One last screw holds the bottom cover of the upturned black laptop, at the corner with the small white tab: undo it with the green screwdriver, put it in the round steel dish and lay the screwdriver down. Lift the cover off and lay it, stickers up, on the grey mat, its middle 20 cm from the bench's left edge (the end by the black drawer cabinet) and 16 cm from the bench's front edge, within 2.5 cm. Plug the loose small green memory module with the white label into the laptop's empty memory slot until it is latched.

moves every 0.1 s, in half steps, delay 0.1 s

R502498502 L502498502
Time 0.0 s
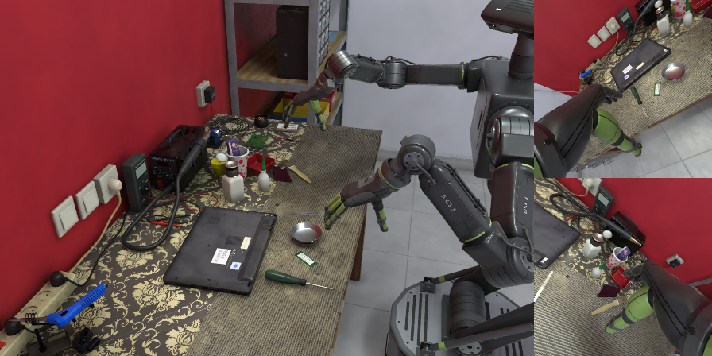C530 R524659600501600500404501528096t515488623i521606624m504606625r487607622l472604602e599635646 L545659476499600500596501471096t515512623i521394624m504394625r487393622l472396602e616662444

R502504502 L502502502
R502518500e500518498 L502516500e502520500
R504534501e500536498 L504534501e502538500
R504542501e500544498 L504542501e500546500
R502536500e498542498 L502538502e498542500
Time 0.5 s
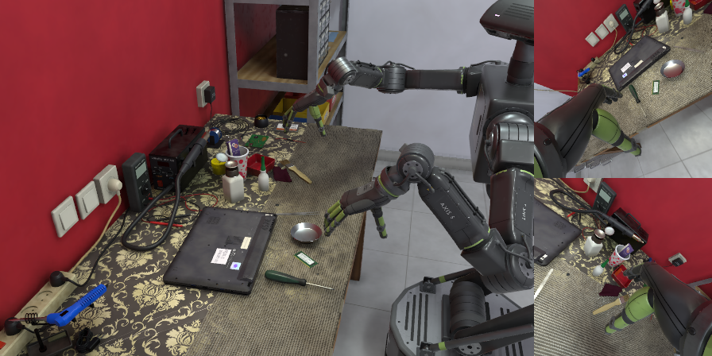C530 R524667600501600500404501528096t515488623i521606624m504606625r487607622l472604602e599642646 L545667475499600500596501471096t515512623i521394624m504394625r487393622l472396602e617669444

R502528502e498534498 L502528502e498532498
R502512502 Le498516498
L502498500
hold
hold
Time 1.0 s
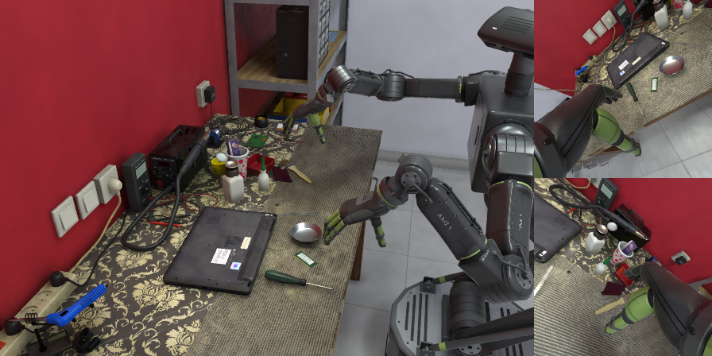C530 R524670600501600500404501529096t515488623i521606624m504606625r487607622l472604602e598646646 L545670475499600500596501471096t515512623i521394624m504394625r487393622l472396602e616673443

hold
R522496517 L487506506498516502500
R540492533 L474514511498532502500
R545490542 L468516512496536501500
R545488540 L468518512496536503500
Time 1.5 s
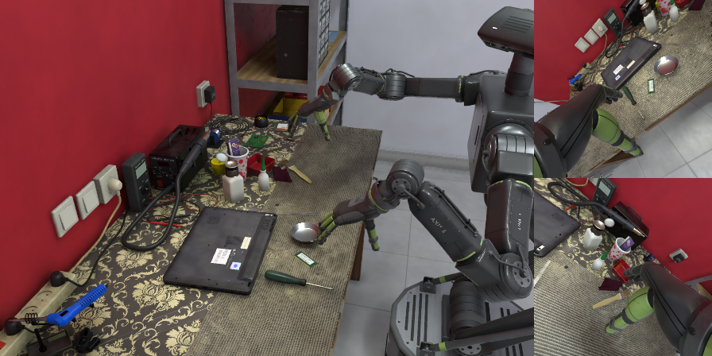C530 R531668606500600499404501529096t515488623i521606624m504606625r487607622l472604602e602648653 L538673477498600498587500450096t515512623i521394624m504394625r487393622l472396602e615671443

R546488538 L468518512498538504500
R546488538 L468518510498538504500
R546488538 L468516510498536504500
R546488538 L468516512496536503500
R545490540 L468516512496536503500
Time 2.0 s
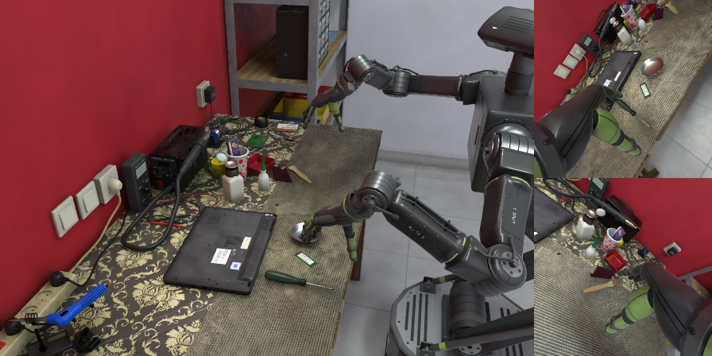C530 R542666616500600500404500529096t515488623i521606624m504606625r487607622l472604602e609649664 L530678480495600496567500425096t515512623i521394624m504394625r487393622l472396602e609665443

R545490540e531496538 L468516512498536504500
R546490538e533494539 L468516512498538502500
R546488538 L468516512498538502500
R544488538e538496537 L468516510498536504500
R544490538e541480540 L470518510496536503500
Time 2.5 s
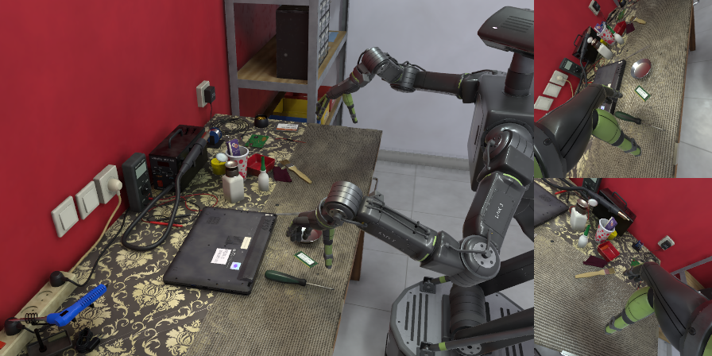C530 R554663626500600499404501528096t515488623i521606624m504606625r487607622l472604602e619649675 L520683483492600496537499407096t515512623i521394624m504394625r487393622l472396602e597665450

R546488538e547478542 L470516510496538503500
R545490540 L468516512496538503500
R545488540 L466516510496536503500
R546490538 L468518512496536501500
R546488538 L468516510496536501500
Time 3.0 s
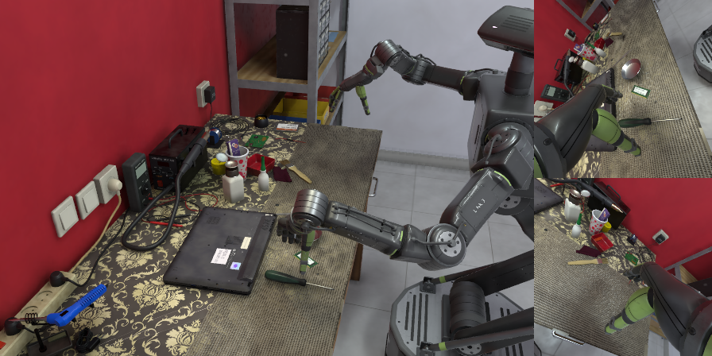C530 R566661636500600499404501528096t515488623i521606624m504606625r487607622l472604602e632646685 L511689486488599496502496400096t515512623i521394624m504394625r487393622l472396602e583664462

R546490538 L468516510496536503500
R546490538 L468516510496538503500
R542488536 L470514510496536503500
R525492523 L483506506498522502500
hold
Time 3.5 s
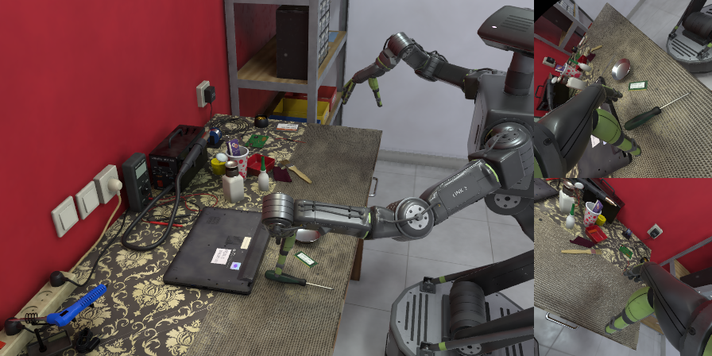C530 R576659646501600499404501528096t515488623i521606624m504606625r487607622l472604602e645645691 L503693488485599497471493404096t515512623i521394624m504394625r487393622l472396602e571655476

hold
R502498498
hold
hold
R504498502 L504496502
R504496502 L504494502
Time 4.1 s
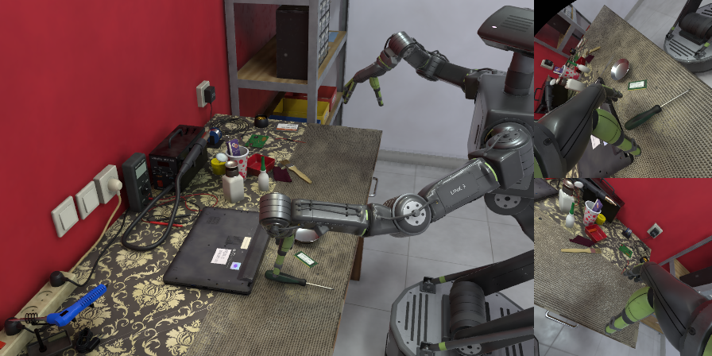C530 R576659645501600499404501528096t515488623i521606624m504606625r487607622l472604602e645645691 L503693488485599497472493404096t515512623i521394624m504394625r487393622l472396602e571655476

hold
hold
hold
L504504501t500489501i500511501m500512500r500512500l500509505
L504510501
L502512500t500487501i500513500m500512500r500511500l501509504
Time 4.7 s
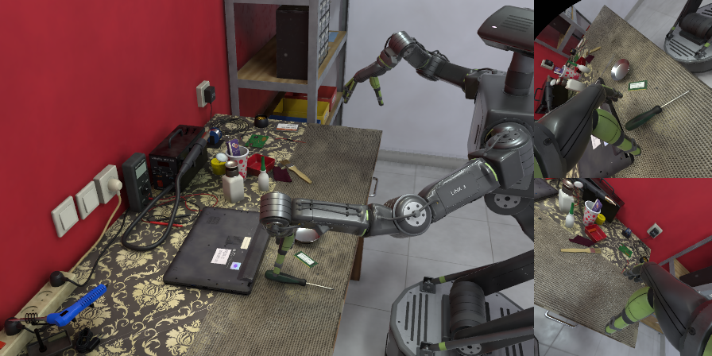C530 R576658645501600499404501528096t515488623i521606624m504606625r487607622l472604602e645645691 L503694488485599497472493404084t515503624i521404626m504403625r488403622l472403606e572656475

L502512500t500488500i500511500m500512500r500512500l501509503
L504512501t500488500i500512500m500512500r500512500l500508502
L504512501t500499500i500501500m500500499r500507500l500506501
L504512501500498502500t500489500i500506500m500502500r500505500l500506500
L504512501t500497500i500504500m500505500l500504500
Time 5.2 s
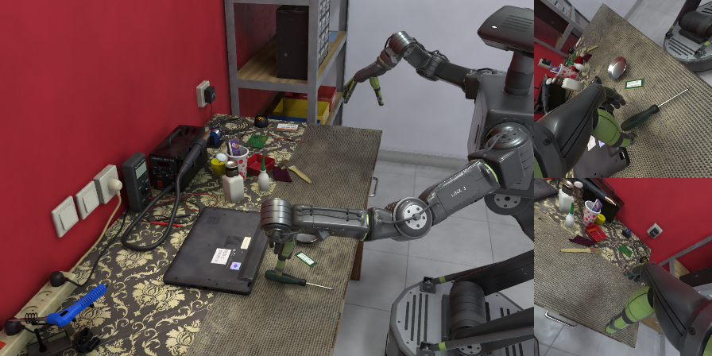C530 R576658645501600499404501528096t515488623i521606624m504606625r487607622l472604602e645645691 L503698488485599497472493404062t515491625i521415626m504413625r488416622l473415609e572658475

L502510500m500505501
L502510500t500497500i500503500m500501500r500501500
L504512502t501482497i500509499m500503499
L504512501t500500499i500500499m500501500
L502512500t500505500i500497500m500501500
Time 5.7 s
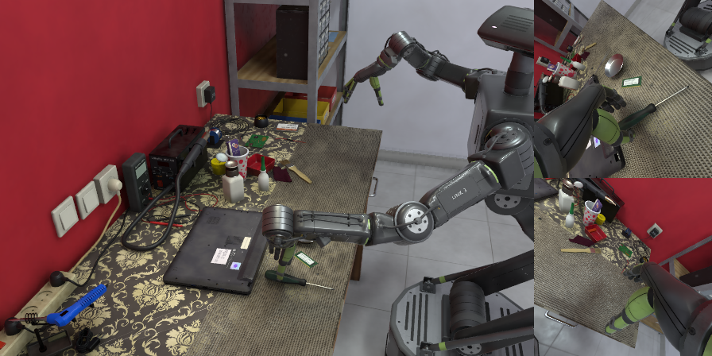C530 R576658645501600499404501528096t515488623i521606624m504606625r487607622l472604602e645645691 L503702488484599497473493404040t516477624i521425625m504419625r488419622l472417609e573660475

L502512500
L502512500
L502512500i500499500
L502512500
L502510500
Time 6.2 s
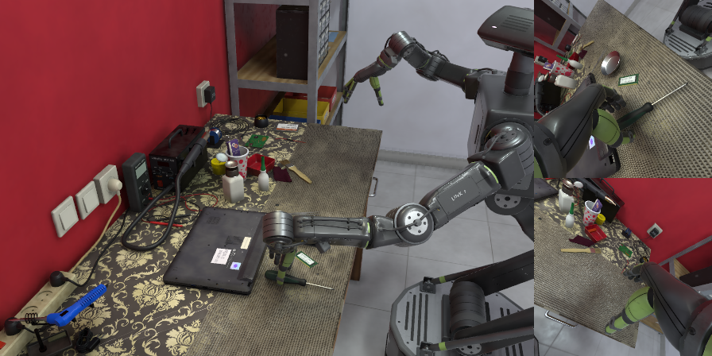C530 R576658645501600499404501528096t515488623i521606624m504606625r487607622l472604602e645645691 L503706488484599497473493404052t515486624i521420625m504419625r488419622l472417609e573662475

L502506500
hold
hold
hold
Lt500495500i500505500m500505500r500505500l500506500
L502498502
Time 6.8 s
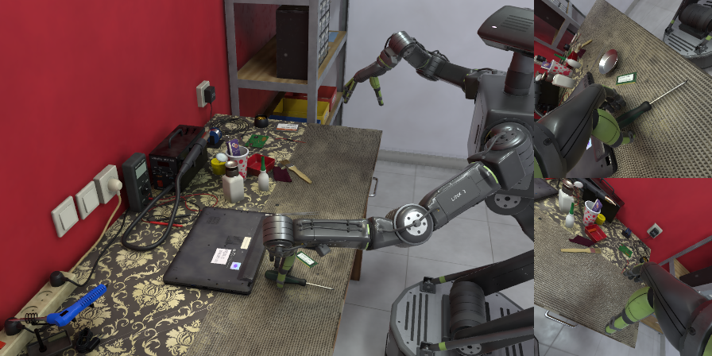C530 R576658645501600499404501528096t515488623i521606624m504606625r487607622l472604602e645645691 L503707488484599497473493404047t515484624i521422625m504422625r488421622l472420609e573662475

Lt500495500i500505500m500505500r500505500l500506500
Lt500496500i500505500m500505500r500505500l500506500
Lt500496500i500505500m500505500r500505500l500506500
Li500505500m500505500r500505500l500505500
Lt500496500i500505500m500505500r500505500l500505500
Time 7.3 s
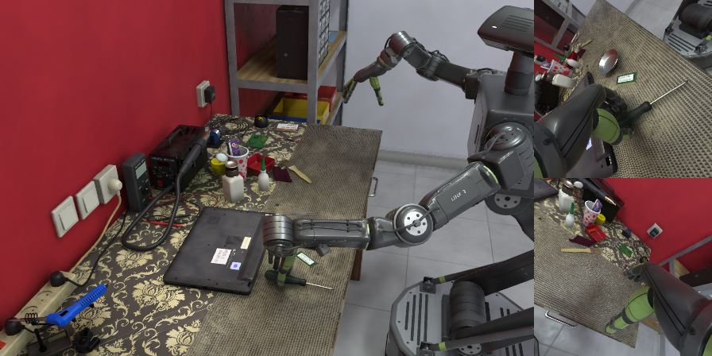C530 R576658645501600499404501528096t515488623i521606624m504606625r487607622l472604602e645645691 L503707488484599497473493404034t515479624i521429625m504429625r488429622l472429609e573662475

Lt500496500i500504500m500505500r500505500l500505500
Lt500496500i500505500m500505500r500505500l500505500
Lt499496500i500505500m500505500r500505500l500505500
Lt499496500i500505500m500505500r500505500l500505500
Lt500501500i500505500m500499500r500505500l500505500
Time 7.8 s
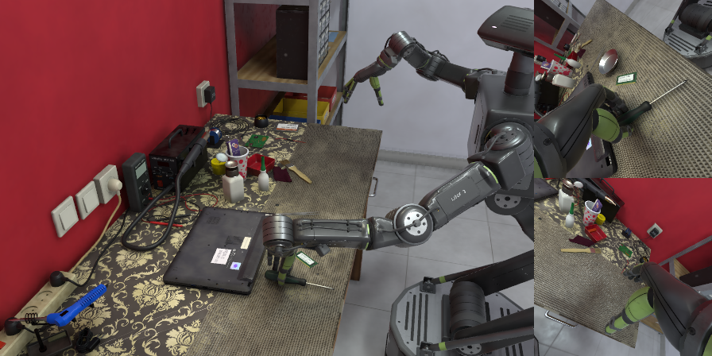C530 R576658645501600499404501528096t515488623i521606624m504606625r487607622l472604602e645645691 L503707488484599497473493404023t515475625i521436625m504436626r488437622l472437609e573662475

Lt500497499i500501499m500501499r500505500
Lt500491498i500502499m500502499
Lt501486497i500504499m500504499r500502499
Lt501485497i500506499r500502499
L498484504501500506500i500507498m500504499
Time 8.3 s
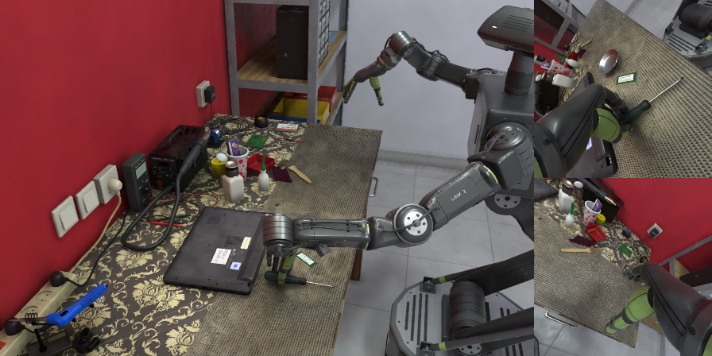C530 R576658645501600499404501528096t515488623i521606624m504606625r487607622l472604602e645645691 L503707488484599497473493404021t516472624i521437626m504436625r487440622l472440609e573662475

L489454511504502519500m500505499l500501500
L484436514506504531500t500487496i499509497m500506498
L484438516508504535500
L486450516508504535500
L488460517508504535500
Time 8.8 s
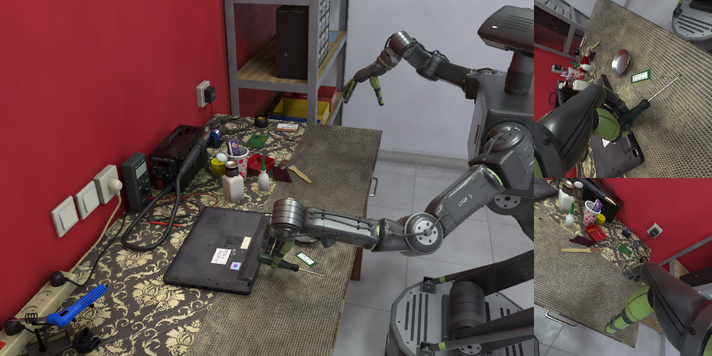C530 R576658645501600499404501528096t515488623i521606624m504606625r487607622l472604602e645645691 L498693493456590503472490404020t516472624i521438625m504437625r487441621l472441609e579665469

L490466515508504535500
L492466515508504535500
L494468513508504535500
L498470514508504535500
L500472514508504535500t499486496i500508498
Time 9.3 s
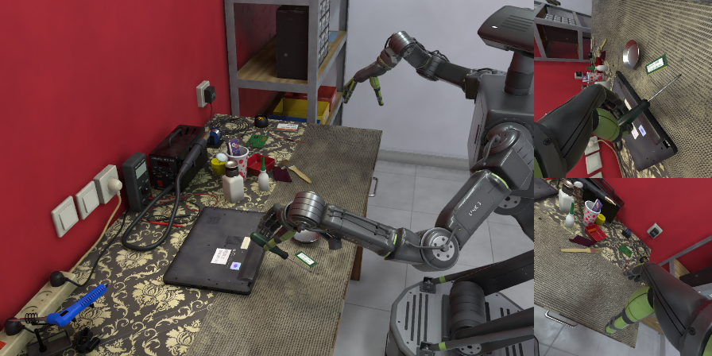C530 R576658645501600499404501528096t515488623i521606624m504606625r487607622l472604602e645645691 L495684497429570511473488405020t516472624i521438625m504437625r487441621l472441609e587671463

L500474512506504535500
L500478512506504535500e530522484
L502480512508506535500
L505482511508506535500
L507484511508504535500
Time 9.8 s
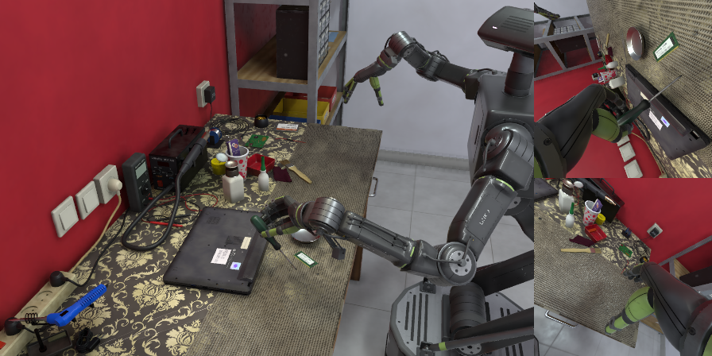C530 R576658645501600499404501528096t515488623i521606624m504606625r487607622l472604602e645645691 L494678499413545518473485405020t516472624i521438625m504437625r487441621l472441609e595678459

L507486511508504535500
L507490509506504535500
L509492509506504535500
L509494509508504535500
L509496509508504535500t498487497
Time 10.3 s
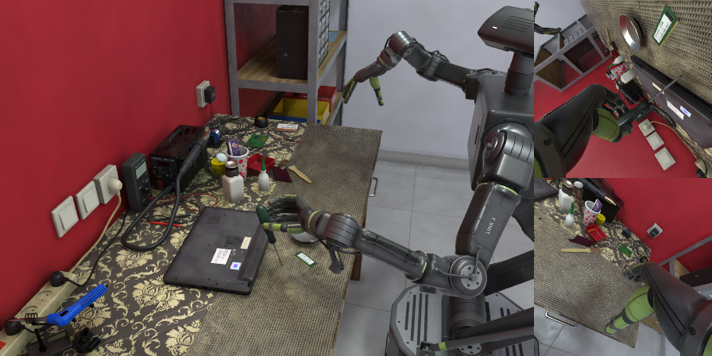C530 R576658645501600499404501528096t515488623i521606624m504606625r487607622l472604602e645645691 L496675502403510523475483405020t516472624i521438625m504437625r487441621l472441609e603689463

L509500507508504535500
L509504507506504535500
L507510507506504533500
L505512505505502527500
L499512504
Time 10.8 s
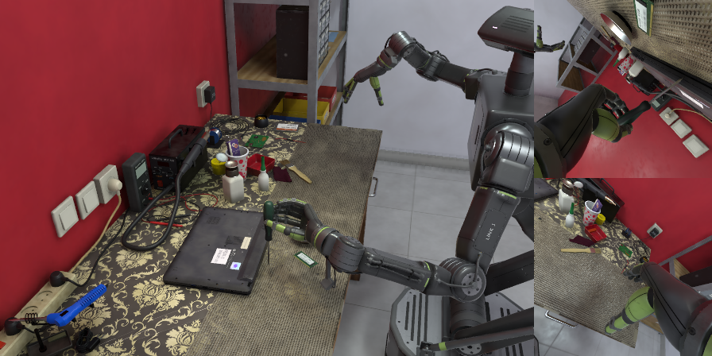C530 R576658645501600499404501528096t515488623i521606624m504606625r487607622l472604602e645645691 L497676504405481525478482404020t514473625i521438625m504437625r487441621l472441609e608700473

L494514503
L492514503e490506519
L494512503e491508521
hold
Lt500486496i500506498
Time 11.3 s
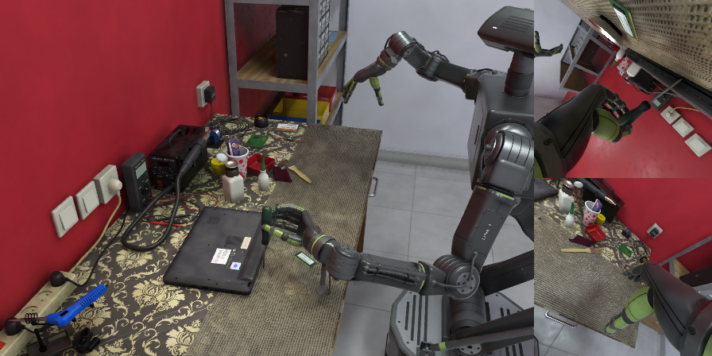C530 R576658646501600499404501528096t515488623i521606624m504606625r487607622l472604602e645645691 L495680504405481525478482404020t514473625i521438625m504437625r487441621l472441609e606702477

hold
L502498500
Lt500492498i500504499m500503499
Lt500499500i500501500m500501500r500501500
Lt500502500i500498500m500498500r500498500l500498500
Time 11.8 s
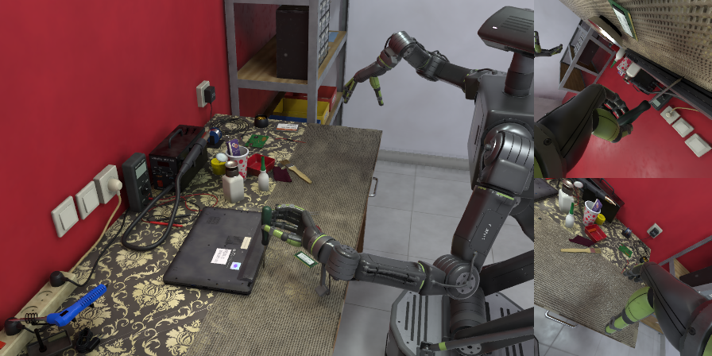C530 R576658646501600499404501528096t515488623i521606624m504606625r487607622l472604602e645645691 L495680504405481525478482404021t515473625i521438625m504437625r487441621l472441609e606702477

Lt500504500i500496500m500496500r500495500l500495500
Lt500506500i500492500m500492500r500488500l501491500
Lt500504500l500490500
Lt500501500l500491500
Lt500499500
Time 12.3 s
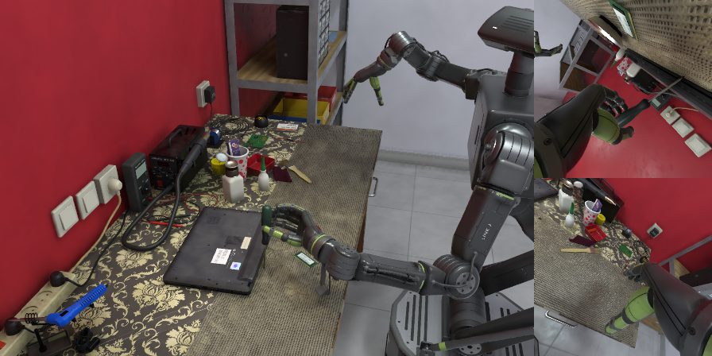C530 R576658646501600499404501528096t515488623i521606624m504606625r487607622l472604602e645645691 L495680504405481525478482404035t515479625i521429625m504428626r487429622l472428609e606702477

hold
Lm500501500
hold
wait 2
L486492500502500500500t500488500i500511500m500511500r500511500l500511500
L469488502502500498500t501489498i499505499m500503499r500506500l500507500
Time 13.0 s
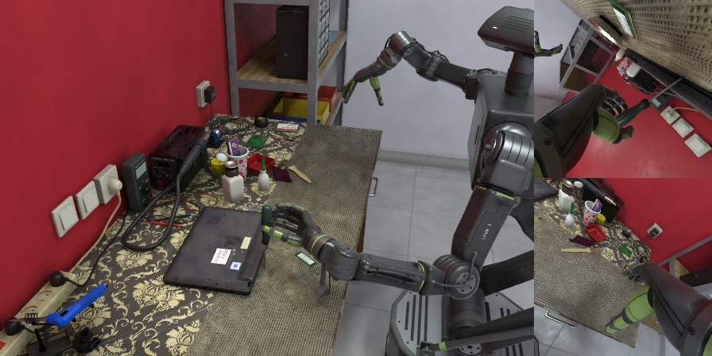C530 R576658645501600499404501528096t515488623i521606624m504606625r487607622l472604602e645645691 L494679504405481525478482404029t515475625i521432626m504432626r487431622l472429609e605702477

L464486501502498496500t500495500i500504500m500504500l501503500
L464484501502498496500t500492498i500505499m501504499r500506500l501506500
L464484501502498496500t501479493i499515496m501509497l500506500
L467484502502498496500t504465484i499521492m501512495
L482490502t505463482i499523491
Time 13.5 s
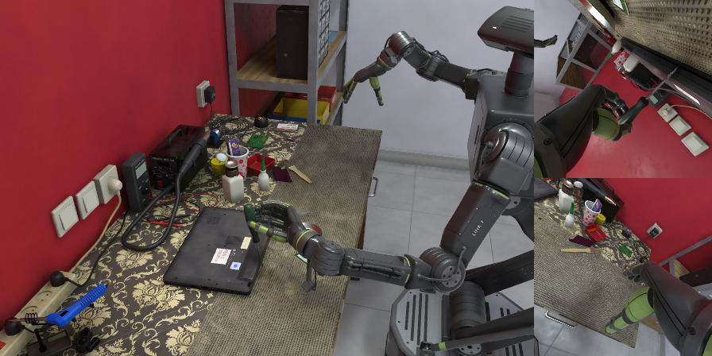C530 R576658645501600499404501528096t515488623i521606624m504606625r487607622l472604602e645645691 L484676505404484524479485403017t515469624i521436626m504437625r487441622l472439609e595696479

Lm500511496r500501500l500501500
L502496498500498500500t504466483
Lt503468485
Lt503471487i497521492m500511495
Lt500493498i498506500m500507500r501510495l503509497
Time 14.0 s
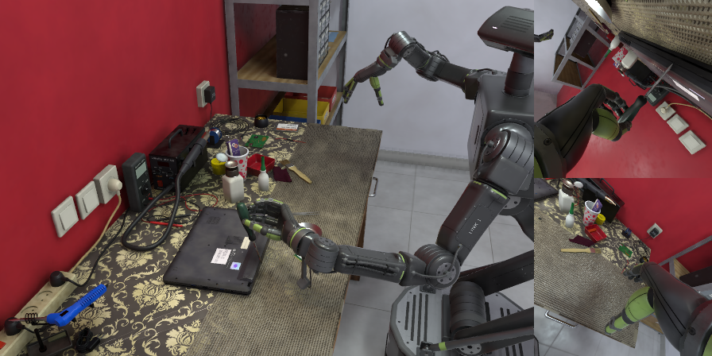C530 R576658645501600499404501528096t515488623i521606624m504606625r487607622l472604602e645645691 L483676505404484523479486403016t515467624i522435626m504436626r487442622l472440609e595696480

Lt497525501i499516495m501515493r502515493l505512495
Lt496530500r502514492l505512495
Lt497527499m500510495r502513491l505511494
Lt499511498i500504498m500504498r502512490l504511493
Lt499502499r502512489l504510492
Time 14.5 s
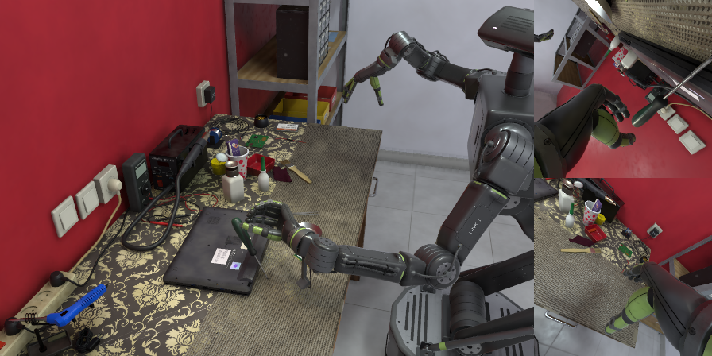C530 R576658646501600499404501528096t515488623i521606624m504606625r487607622l472604602e645645691 L483675505404484523479486403032t512498624i521451621m504451619r490464609l479459601e595696480

Lt500496500m500501499r501511489l504510491
Lt500496501r501509488l505509491
Lt500497501r501506490l504506492
Lr500503493l504503493
Lr500501494l503501495
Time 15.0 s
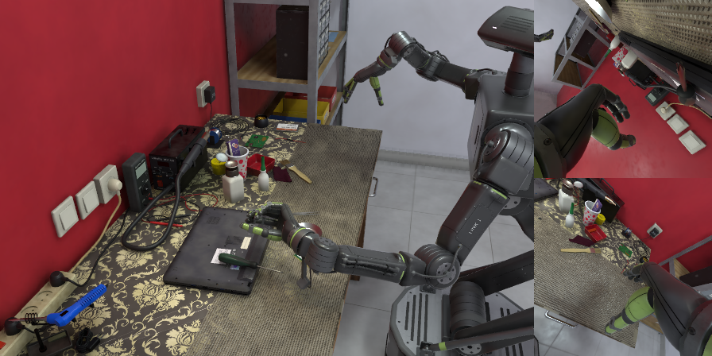C530 R576658646501600499404501528096t515488623i521606624m504606625r487607622l472604602e645645691 L483675505404484523479486403027t512494624i521452620m504452618r492477592l482472588e595696480

Lt500499500r500500495l503501495
Lr500500495l503501495
Lr500499495l503501495
Lr499499495l503500495
Lr499499496l503500495
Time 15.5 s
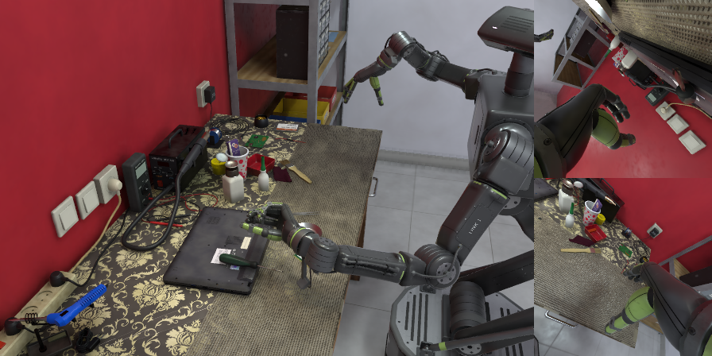C530 R576658645501600499404501528096t515488623i521606624m504606625r487607622l472604602e645645691 L483676505404484523479486403026t512493624i521452620m504452618r493477584l482473581e595696480

Lr499499496l503500495
Lr499499496l503500495
Lr499498496l502499495
Lr499498496l502499495
Lr499498496l502499495
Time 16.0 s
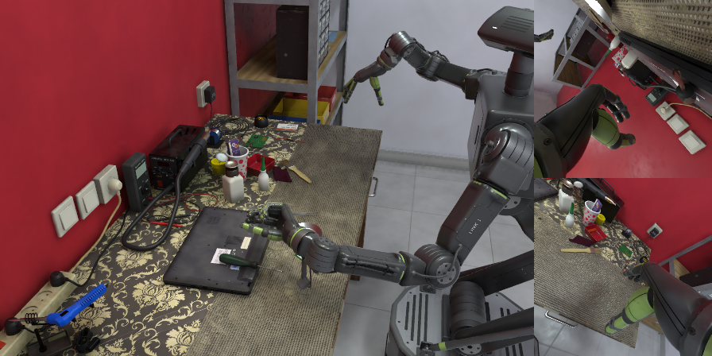C530 R576658645501600499404501528096t515488623i521606624m504606625r487607622l472604602e645645691 L483676505404484523479486403026t512493624i521452620m504452618r492475575l481473573e595696480

Lr499498496l502499495
Lr499498496l502499495
Lr499497496l502498496
Lr499497497l502498496
Lr499497497l501498496
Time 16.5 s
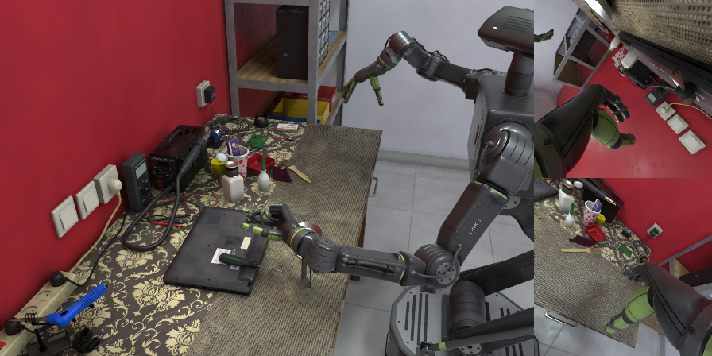C530 R576658645501600499404501528096t515488623i521606624m504606625r487607622l472604602e645645691 L483675505404484523479486403026t512493624i521452620m504452618r491471567l481470564e595696480

Lr499497497l501498496
Lr499497497l501498496
Lr500497497l501498496
Lr500497497l501498496
Lr499497497l500498496
Lr499497497l500498497
Lr499497497l500497497
Lr499497498l500497497
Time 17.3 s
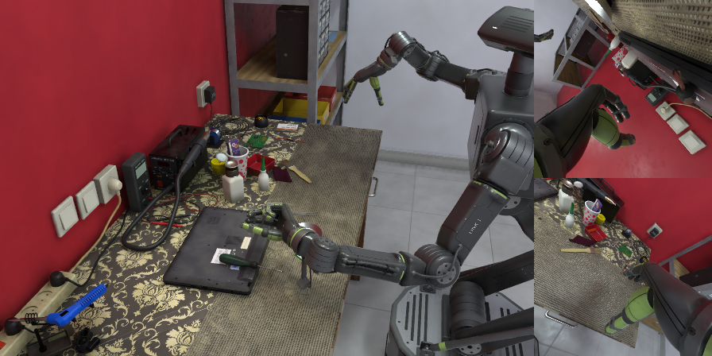C530 R576658645501600499404501528096t515488623i521606624m504606625r487607622l472604602e645645691 L483675505404484523479486403026t512493624i521452620m504452618r490464560l479464556e595696480

Ll500497498
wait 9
Lt501495500i499503499m500502499
Lt503475500i499509494m501513490
Lt502478501i499510493
Lt502479500i499508494m500512489
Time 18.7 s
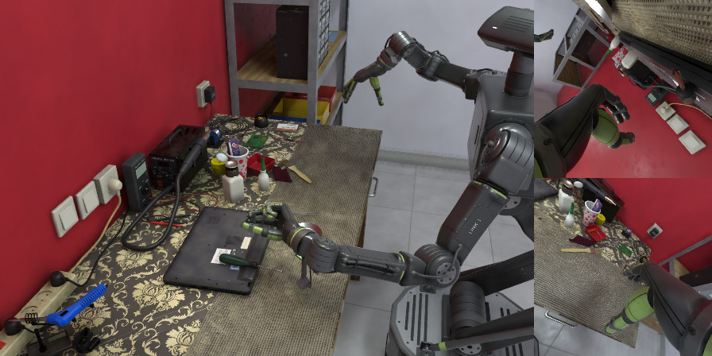C530 R576658645501600499404501528096t515488623i521606624m504606625r487607622l472604602e645645691 L483675505404484523479486403000t514474625i520460615m505463611r490462559l479462555e595696480

Lt502482498i499506494m500510488
Lm500510488
Li499505494m500508489
Li499506494m500506490
Li499506493
Li499507493
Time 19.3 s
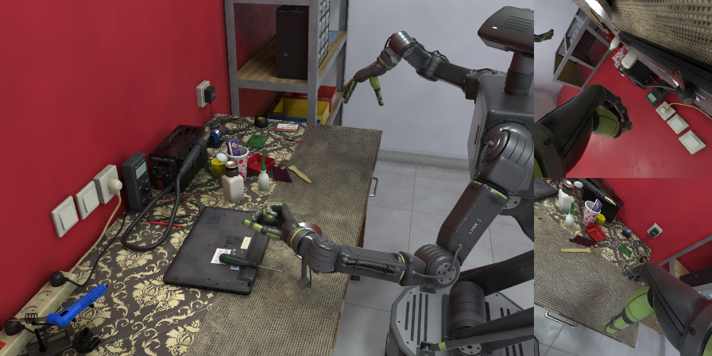C530 R576658645501600499404501528096t515488623i521606624m504606625r487607622l472604602e645645691 L483676505404484523479486403000t516468626i520460612m505469601r490462559l479462555e595696480

Li499507493m501505491
Li499508492
Lm500505490
Lt500493498i500501500m500499501r500505514l502504510
Lt499497498i501489508m500487515r500503536l501499536
Lt499504499i501483509m500478518r499487546l496484545
Lt499517499i501468510m500467518r497464541l495468538
Lt500524501i500463508m499462512r497450526l495459522
